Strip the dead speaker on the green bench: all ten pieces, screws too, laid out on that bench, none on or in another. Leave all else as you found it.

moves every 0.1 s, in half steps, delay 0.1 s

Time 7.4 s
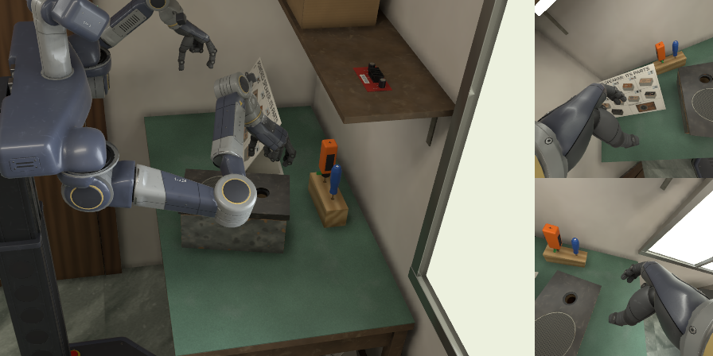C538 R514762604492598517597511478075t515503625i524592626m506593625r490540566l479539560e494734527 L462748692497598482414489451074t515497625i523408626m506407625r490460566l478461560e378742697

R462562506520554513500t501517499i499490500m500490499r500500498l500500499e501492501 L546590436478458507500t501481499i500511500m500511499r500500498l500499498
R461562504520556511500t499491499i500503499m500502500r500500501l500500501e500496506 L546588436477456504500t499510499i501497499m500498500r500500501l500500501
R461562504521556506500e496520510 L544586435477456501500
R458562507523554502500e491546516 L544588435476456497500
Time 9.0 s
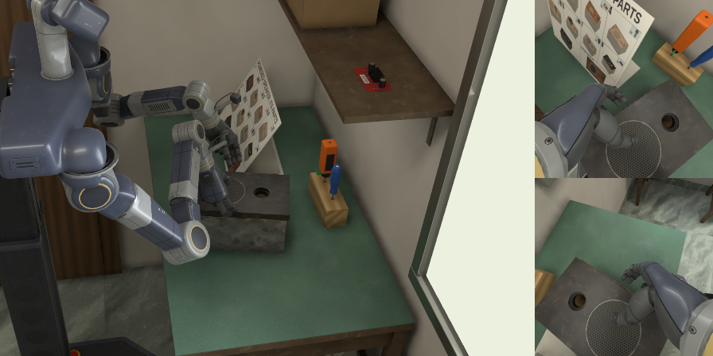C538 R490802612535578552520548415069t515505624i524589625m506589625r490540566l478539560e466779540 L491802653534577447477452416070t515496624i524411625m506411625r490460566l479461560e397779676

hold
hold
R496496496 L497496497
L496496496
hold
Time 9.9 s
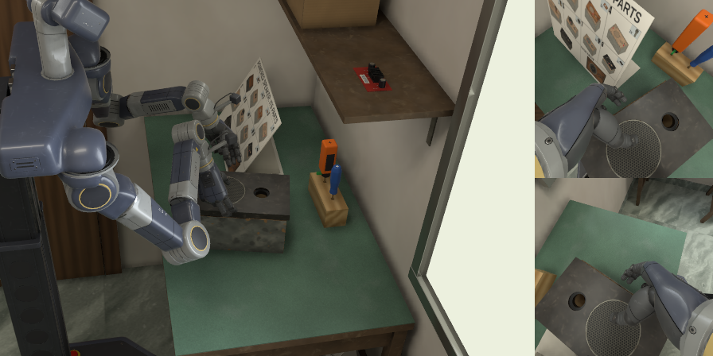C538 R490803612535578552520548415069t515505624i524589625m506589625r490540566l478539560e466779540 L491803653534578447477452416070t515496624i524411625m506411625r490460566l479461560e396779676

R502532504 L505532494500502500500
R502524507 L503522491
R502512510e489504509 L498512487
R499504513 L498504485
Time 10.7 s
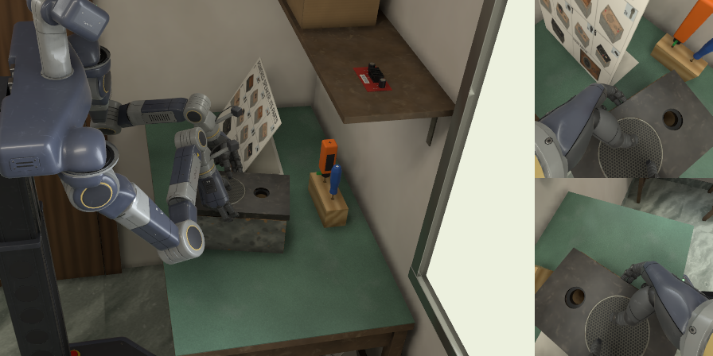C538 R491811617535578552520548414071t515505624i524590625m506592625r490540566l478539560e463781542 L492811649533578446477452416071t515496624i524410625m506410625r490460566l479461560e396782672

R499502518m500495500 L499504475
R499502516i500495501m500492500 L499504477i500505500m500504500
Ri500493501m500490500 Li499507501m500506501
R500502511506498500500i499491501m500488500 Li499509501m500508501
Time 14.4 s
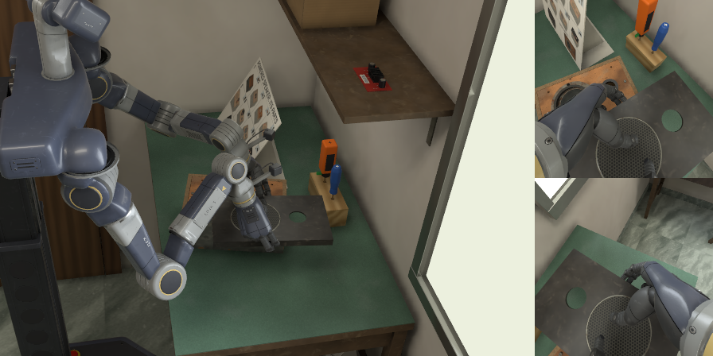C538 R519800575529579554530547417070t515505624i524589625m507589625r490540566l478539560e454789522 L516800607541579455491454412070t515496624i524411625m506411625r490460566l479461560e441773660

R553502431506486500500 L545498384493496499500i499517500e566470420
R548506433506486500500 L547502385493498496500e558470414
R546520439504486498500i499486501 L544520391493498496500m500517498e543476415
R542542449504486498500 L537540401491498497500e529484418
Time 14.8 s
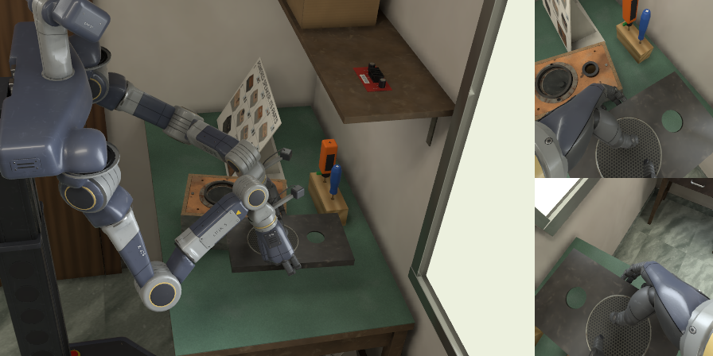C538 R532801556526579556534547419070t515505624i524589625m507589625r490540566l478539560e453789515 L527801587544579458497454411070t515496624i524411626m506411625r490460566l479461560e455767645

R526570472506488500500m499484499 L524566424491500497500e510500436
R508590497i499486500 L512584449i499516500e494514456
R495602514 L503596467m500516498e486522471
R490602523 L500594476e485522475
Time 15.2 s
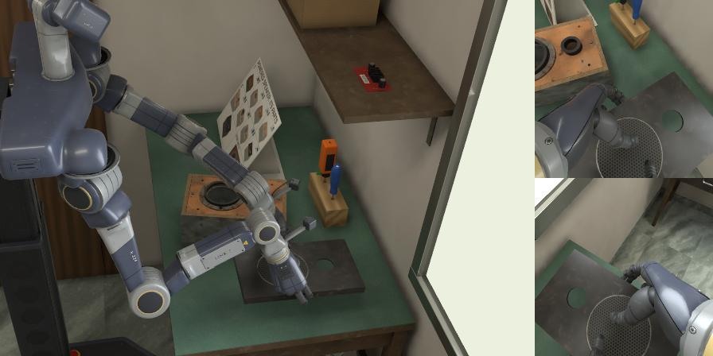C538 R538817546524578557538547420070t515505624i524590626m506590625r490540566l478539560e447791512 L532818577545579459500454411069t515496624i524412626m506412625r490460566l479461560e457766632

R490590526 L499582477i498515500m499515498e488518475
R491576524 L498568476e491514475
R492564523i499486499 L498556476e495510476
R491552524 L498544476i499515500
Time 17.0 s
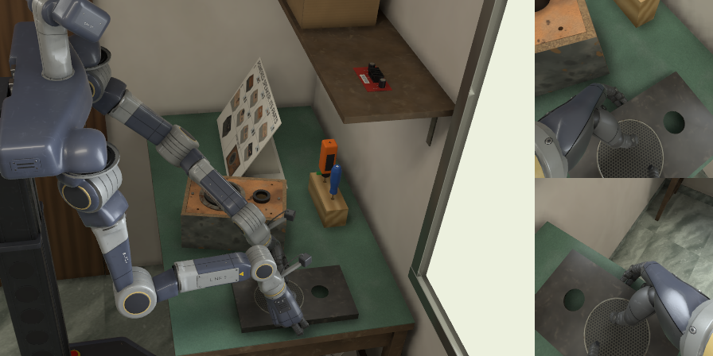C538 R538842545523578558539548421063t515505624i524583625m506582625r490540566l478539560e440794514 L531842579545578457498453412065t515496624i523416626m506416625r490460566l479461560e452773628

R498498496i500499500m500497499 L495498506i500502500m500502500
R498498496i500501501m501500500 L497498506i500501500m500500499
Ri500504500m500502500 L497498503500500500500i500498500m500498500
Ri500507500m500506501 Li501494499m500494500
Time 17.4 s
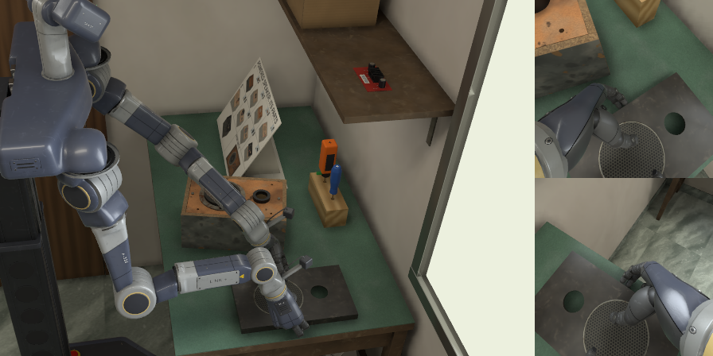C538 R538842544523577559539549422061t515505624i524581626m506580624r490540566l478539560e439794513 L531842580545577455497451413062t515496624i523418626m506419625r490460566l479461560e451774630

Ri500507499m500508501 Li501493499m500493500
Rm500507501 Lm500495500
hold
R497498503 L499498504
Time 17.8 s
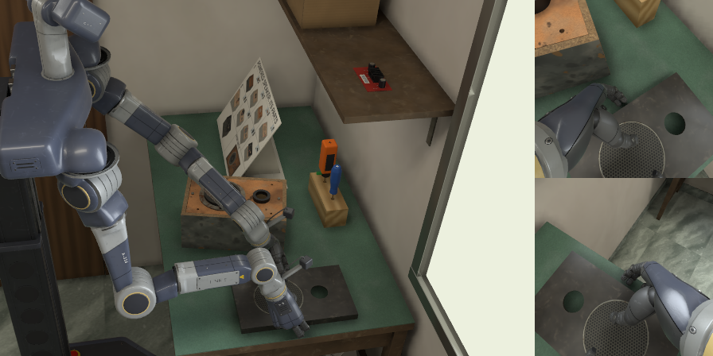C538 R538842544522577560539549422068t515505624i523589625m506587625r490540566l478539560e440794513 L530842580545578456497452412069t515496624i524412625m506412625r490460566l479461560e451774630

hold
R497498503
hold
hold
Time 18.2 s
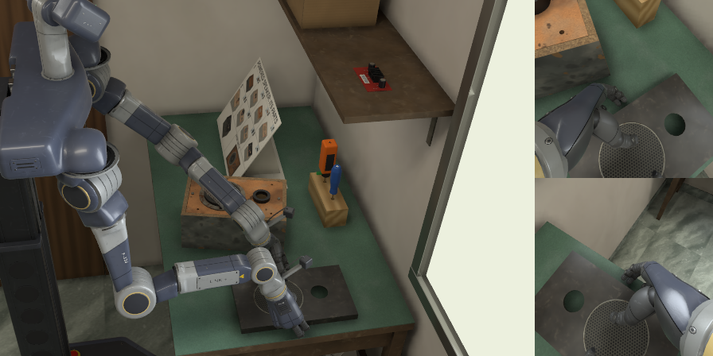C538 R538842544523577560539549422069t515505624i523589625m506589626r490540566l478539560e440794513 L531842580545578456497452413070t515496624i524411625m506411625r490460566l479461560e451774630

Rt500497500i500502500m500503500 L497476503
L497452503
Ri500502500 L499430501e512486519
L497416500e518480519
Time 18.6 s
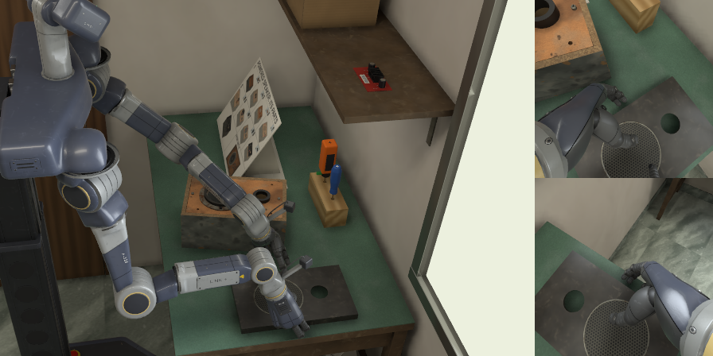C538 R538842544522577560539549422074t515502624i524591625m506591626r490540566l478539560e440794513 L531835580545578456497452413070t515496624i524411625m506411625r490460566l479461560e451773632

L499398501e519474518
R499494501 L500384500e523468513
R499478501 L500374500e527464509
R497456506499498499500 L499374501e530458506
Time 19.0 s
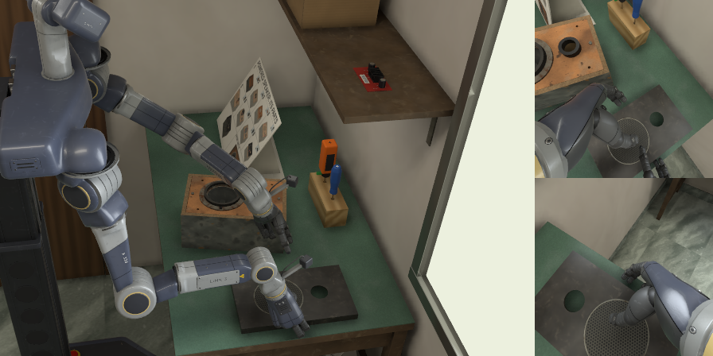C538 R538841544522577559539549422075t515502624i524591625m506592626r490540566l478539560e440794513 L531812580545578456497452413070t515496624i524411625m506411625r490460566l479461560e455768636

R492440523493486499500 L497374503e530454503
R488434546490470499500 L497378509500502500500e528452505
R481428570486456498500 L500398530506512500500e521456519
R479422584481448496500 L502422557513524501500e511462541
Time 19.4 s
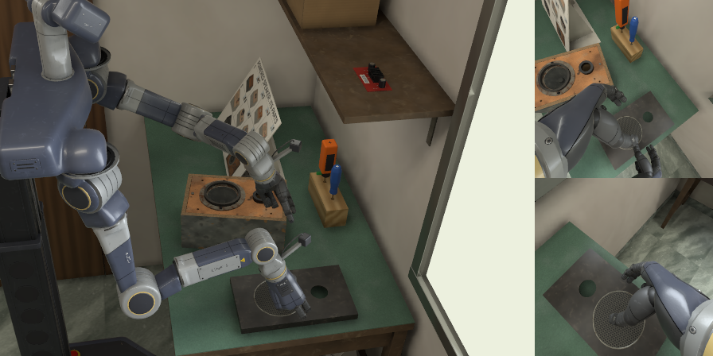C538 R536829551514580558551544426075t515502624i524591625m506592626r490540566l478539560e442793513 L531786582544578455496452412070t515496624i524411625m506411625r490460566l479461560e461759638

R477418593479442497500 L506452585521538501500e497472565
R477418596479442497500 L508476603528552502500e485480581
R477418596480442498500 L509490614530558503500e472486589
R475422594480442498500 L507496619530558503500e464488589
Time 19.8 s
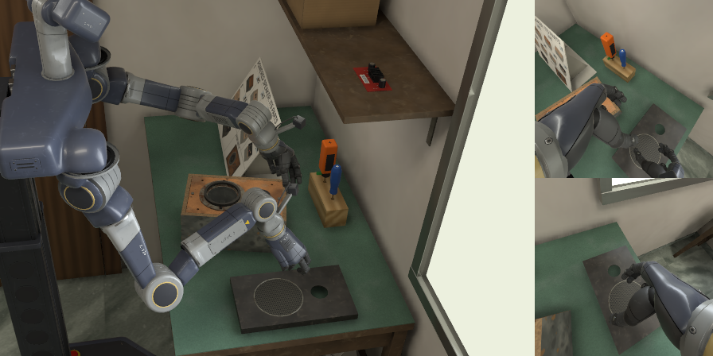C538 R531811570494589546580532449075t515502624i524591625m506592626r490540566l478539560e454788513 L532777601529586458467468411070t515496624i524411625m506411625r490460566l479461560e461753651

R474434596480442495500e577448525 L506498617531556502500e459484585
R473450597481442494500 L506496617531556502500e456482580
R472472594485442489500 L504496616531558502500e453482571
R472492592490440485500 L506498614530558500500e452484564
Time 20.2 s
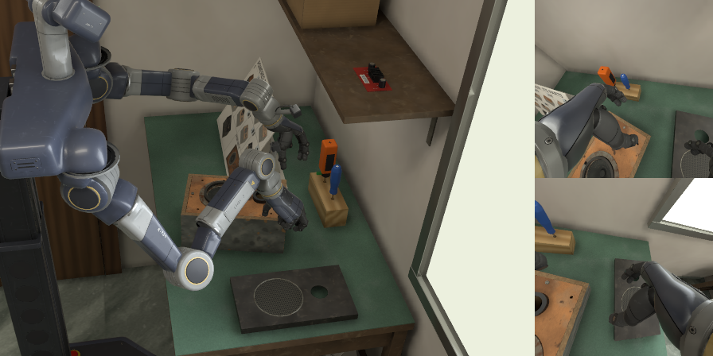C538 R525799590482595526596523484075t515502624i524591625m506592626r490540566l478539560e470778518 L533777627511595470433485427070t515496624i524411625m506411625r490460566l479461560e452749669

R472508592491440481500 L506496614530558500500e453482557
R471518590491440481500 L504496613531556502500e457482547
R470522592492440482500 L504498602528550502500e463484537
R470524592492442482500 L503498585524542500500e473486527
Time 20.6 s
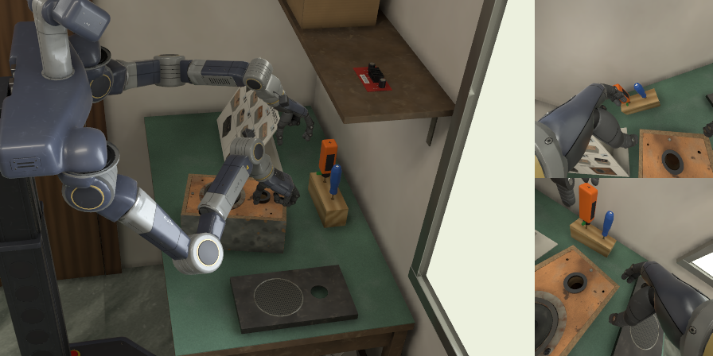C538 R519802610486598511596511527075t515502624i524591625m506592626r490540566l478539560e475774526 L534777653501599489408497460070t515496624i524411625m506411625r490460566l479461560e441745682

R472524589494444480500 L502498557517530499500
R473522582495448482500 L500498533510518498500
R480518560497460486500 L498498511506508500500
R484510537497474492500
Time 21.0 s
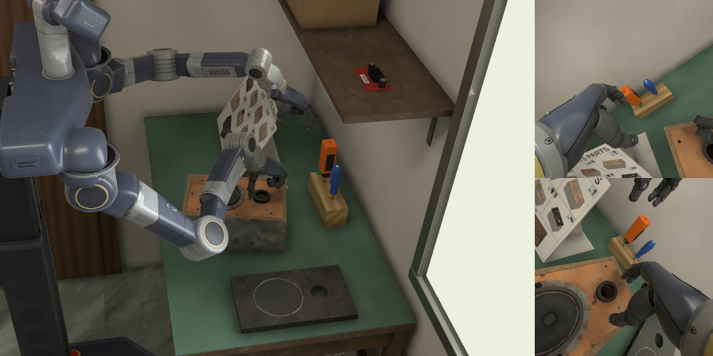C538 R514807629497600501578502563075t515502624i524591625m506592626r490540566l478539560e477770535 L534777665500600500402500479070t515496624i524411625m506411625r490460566l479461560e436744687

R494504516500488494500 L498498496500500500500
L498498496
hold
hold
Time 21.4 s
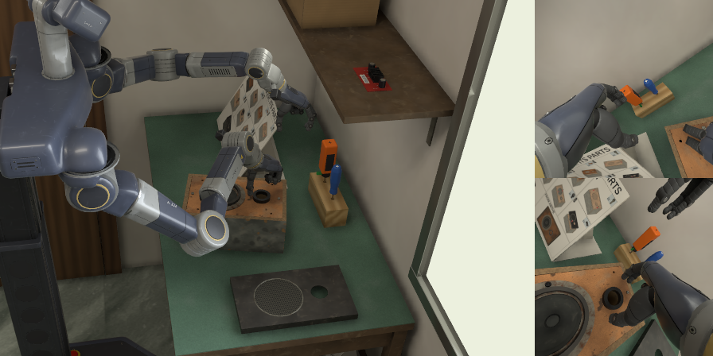C538 R513808632500600500572500569075t515502624i524591625m506592626r490540566l478539560e477769538 L534777665500600500402500479070t515496624i524411625m506411625r490460566l479461560e436743687

R497498497500500500500
hold
L497498494
L498498493
L498498493
hold
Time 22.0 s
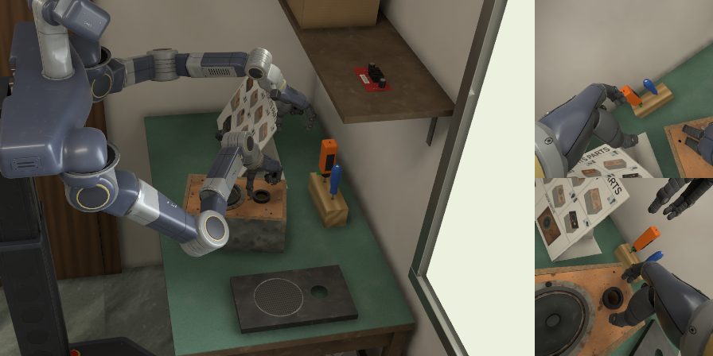C538 R513808632500600500572500569075t515502624i524591625m506592626r490540566l478539560e477769538 L534777665500600500402500479070t515496624i524411625m506411625r490460566l479461560e436744687

hold
hold
R500504497t500505500i500494500m500495500
R500510497
R498518496t500505500i500494500m500495500
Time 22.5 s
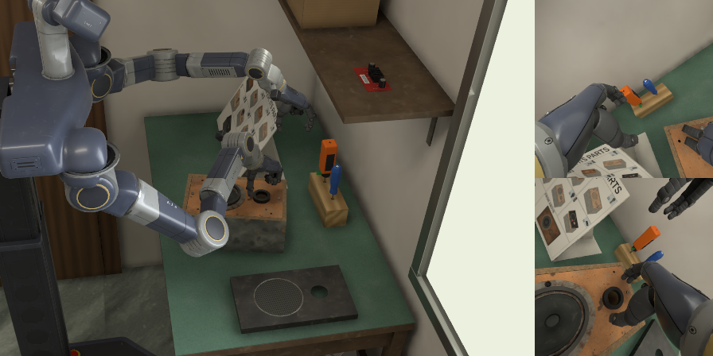C538 R513809632500600500572500569070t515504624i523588625m506589626r490540566l478539560e477769538 L534777664500600500402500479070t515496624i524411625m506411625r490460566l479461560e437744687

R498524496t500505500i500494500m500495500
R498526496t500505500i500494500m500495500
R498526496t500504500i500495500m500495500
R497520497t500504500i500495500m500495500
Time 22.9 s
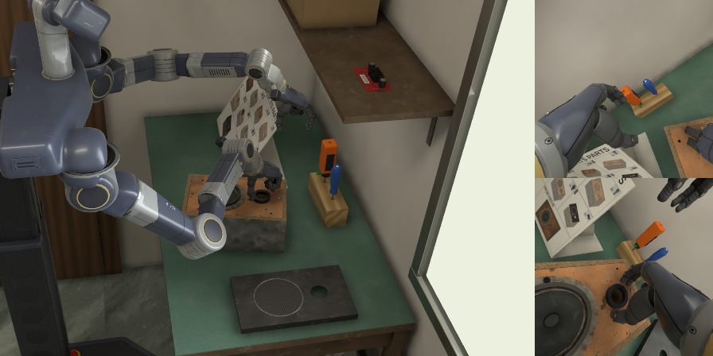C538 R513814632500600500572500569057t515510624i523581625m506583626r490540566l478539560e476771537 L534777664500600500402500479070t515496624i524411625m506411625r490460566l479461560e437744686

R497512497t500504500i500495500m500495500
R497506497t500504500i500501500m500494500
Rt500504500i500501500m500494500
Rt500504500m500500499
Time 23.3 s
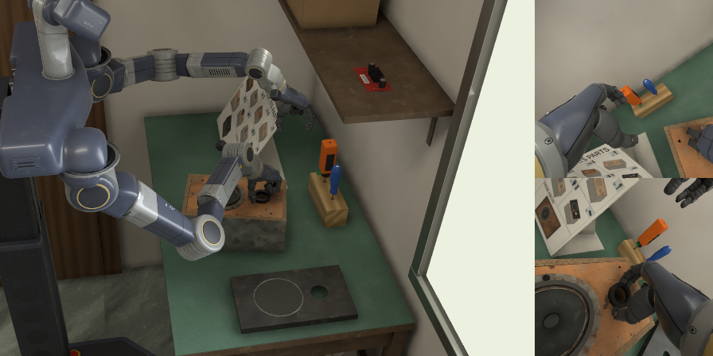C538 R513816632500600500572500569049t515514624i524579625m506578626r490540566l478539560e475772537 L534777664500600500402500479070t515496624i524411625m506411625r490460566l479461560e437744687

Rt500501500i500499500m500499499
Rt501507499i500496500m500495499r500500499l500500499
Rt501514498i499492499m500490498r500500497l501500497
Rt501519497i499489499m500487497
Rr500500497
Rt501519496i499490499m500487497r500500497l501500498
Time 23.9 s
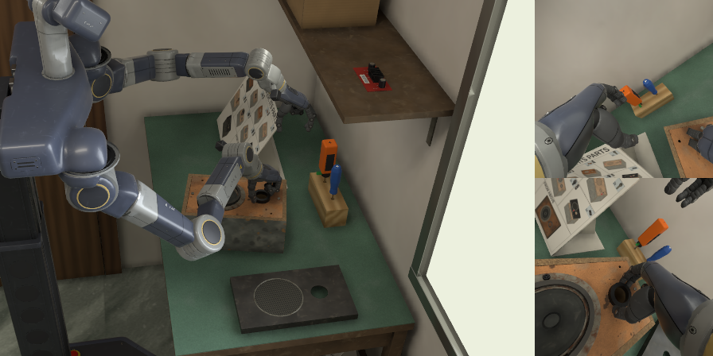C538 R513817632500600500572500569045t515518624i524578625m506577625r490540563l479539557e475772537 L534777664500600500402500479070t515496624i524411625m506411625r490460566l479461560e437744686

R498498496l501500498
R498496496t502519496r500500497l500500498
R497490497r500500497l500500498
R499484499e508490500
R499476499r500501497l500501498e511486500
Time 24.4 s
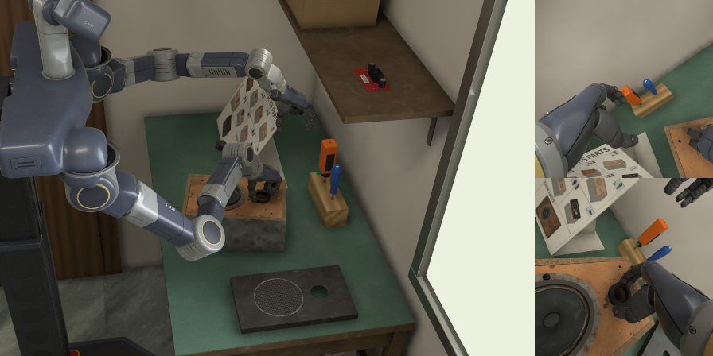C538 R513816632500600500572500569044t515518624i524578625m506577625r490540560l479539554e475772537 L535777665500600500402500479070t515496624i524411625m506411625r490460566l479461560e437744686

R497466497
R497456497501500501500
R500442497r500501499l500501499
R500432497
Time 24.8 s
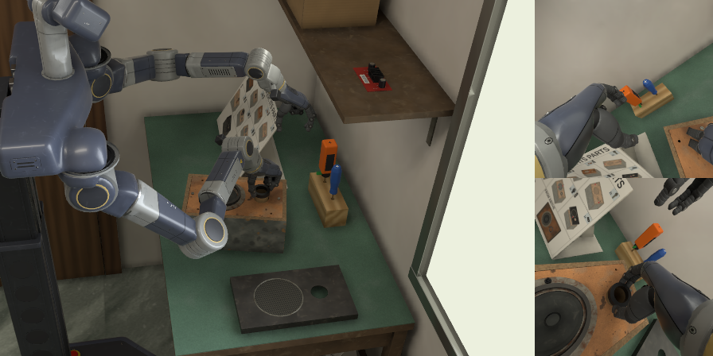C538 R513810632500600500572500569044t516518624i523577625m506576625r490541557l479540552e477769537 L534777664500600500402500479070t515496624i524411625m506411625r490460566l479461560e437743687

R499428499
R499426499t500519496r499501499l500501499
R504428493e521466506
R533444468e522472485
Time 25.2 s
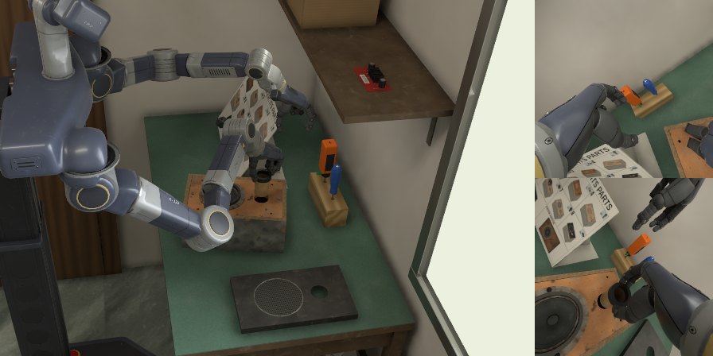C538 R513795632499600500572500569044t516518624i523577625m506576625r490542556l478541551e480764538 L534777664500600500402500479070t515496624i524411625m506411625r490460566l479461560e437744686

R563466441500502500500e517484464
R581484428e513490457
R585496423500502500500
R585502423
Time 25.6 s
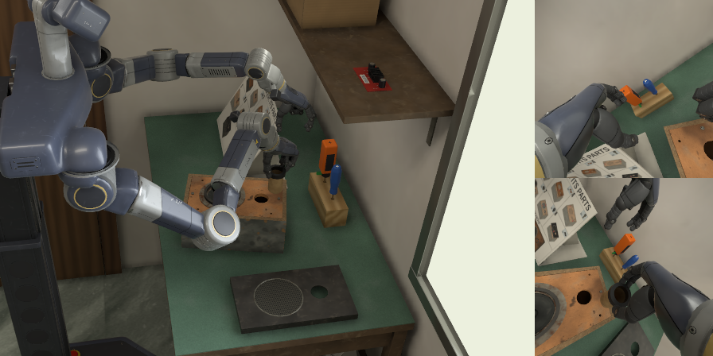C538 R525787622499600500573500569044t515518624i523577625m506576625r490542556l478542551e484760532 L534777664500600500402500479070t515496624i524411625m506411625r490460566l479461560e437744686

R582510426500502500500
R571536435
R556566448
R531594469
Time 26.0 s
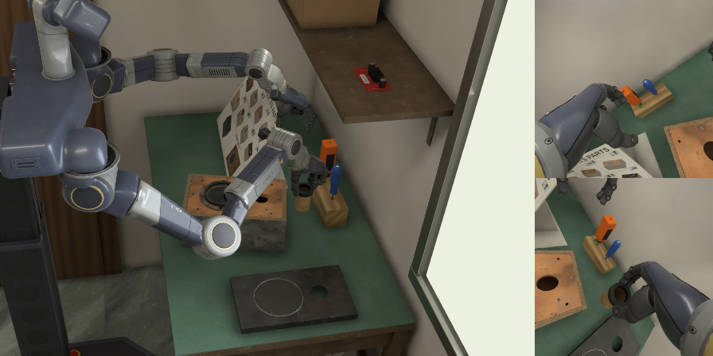C538 R543790607499600500573501568044t515518624i523577625m506576625r490542556l478542551e484761525 L534777664500600500402500479070t515496624i524411625m506411625r490460566l479461560e436744687

R511606488501502499500e479532499
R499610499e479530505
R496606499
R496590499
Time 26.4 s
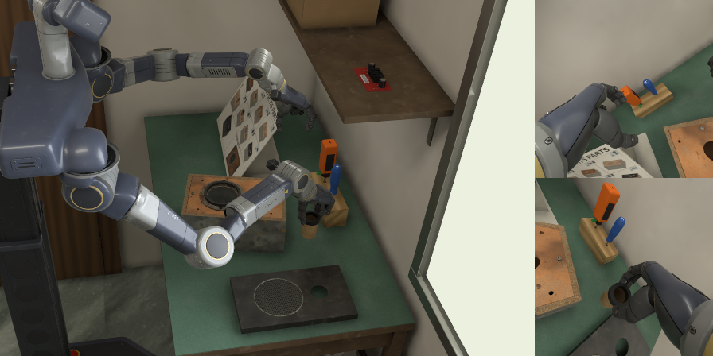C538 R548813603499600501574500567044t515518624i523577625m506576625r490542556l478542551e480767524 L535777664500600500402500479070t515496624i524411625m506411625r490460566l479461560e436743687

R497572497
R499556499
R497546497
R499530499
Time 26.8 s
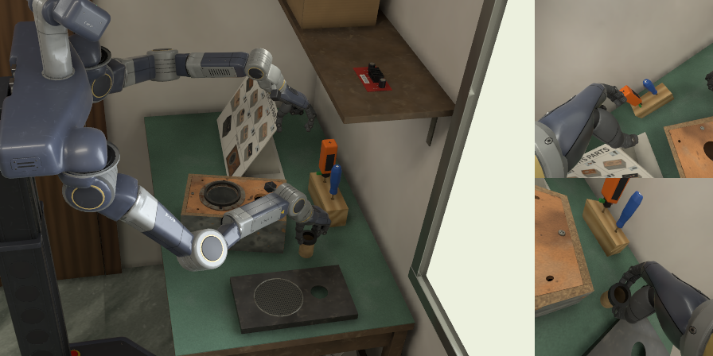C538 R547830603499600500574500567044t515518624i523577625m506576625r490542556l478542551e476771527 L534777664500600500402500479070t515496624i524411625m506411625r490460566l479461560e436743687

R497518500
R497506497
R497500497
R497500497
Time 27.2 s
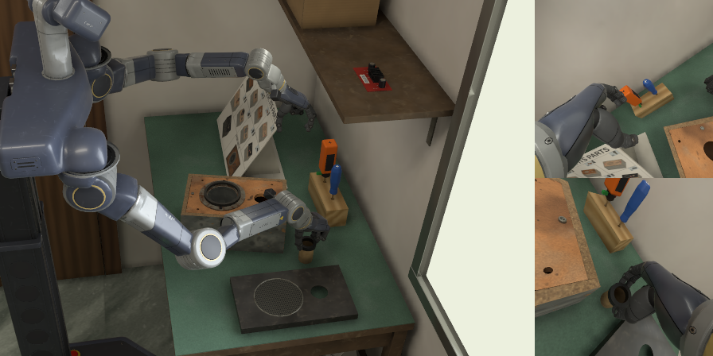C538 R547835603500600501574500567044t515517624i523577625m506576625r490542556l478542551e476772528 L534777664500600500402500479070t515496624i524411625m506411625r490460566l479461560e436743687

hold
Rt500515498i500493499m500492498r500501500
Rt500505500i500498500m500497500
Rt500499500i500501500m500501500r500499500
Rt500498500i500502500m500502500r500499500
